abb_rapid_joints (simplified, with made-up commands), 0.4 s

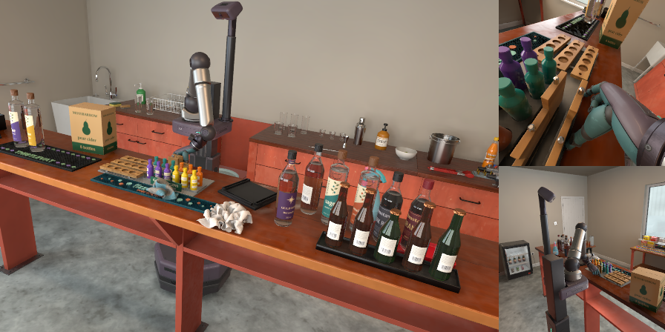R joints -35 46 6 109 124 -57 2, 450 145 14, 34 -1 -94, -2 -100 0, 69, tips 13 -10 123, 14 103 124, 6 44 74, -10 40 66, -21 39 60. Torso joints 857. Base. Camera 1835 1021 674, -88 -32 -35, -37 92 9
MoveAbsJ [-34.7,45.6,6.4,108.7,124.2,-56.6,2.3], v10, fine, tool0;
g_MoveTo 68.8;
Set_thumb [13.4,-10.4,123.4];
Set_index [14.4,103.0,124.0];
Set_middle [6.1,43.6,74.4];
Set_ring [-9.9,40.1,66.1];
Set_little [-21.2,39.1,60.1];
Set_torso [857.4];
Set_base [0.0,0.0,0.0];

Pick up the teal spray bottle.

MoveAbsJ [-33.7,46.7,6.1,106.1,124.2,-57.1,0.7], v40, fine, tool0;
g_MoveTo 53.7;
Set_thumb [22.4,-8.4,124.4];
Set_index [17.6,95.0,126.2];
Set_middle [6.1,43.6,74.3];
Set_ring [-10.4,40.2,65.7];
Set_little [-21.0,39.1,60.0];
Set_base [0.0,0.1,0.0];
